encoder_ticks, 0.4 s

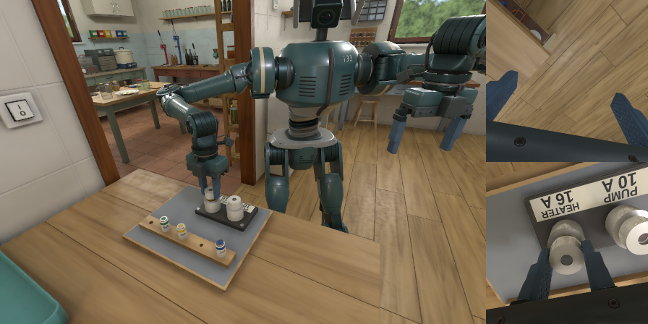R joints 23 78 -29 115 -102 90 -117, 362 -396 87, 0 0 -100, 54 84 0, 35. L joints 101 26 -87 91 -80 98 -115, 472 88 259, 0 0 -100, 0 100 0, 110. Torso joints 407. Base. Camera 900 -312 478, -88 2 -48, 5 100 -4
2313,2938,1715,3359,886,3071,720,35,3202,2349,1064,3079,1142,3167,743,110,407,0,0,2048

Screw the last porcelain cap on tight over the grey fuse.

2282,2925,1752,3360,873,3084,1313,0,3203,2348,1064,3077,1143,3168,742,110,405,0,0,2048
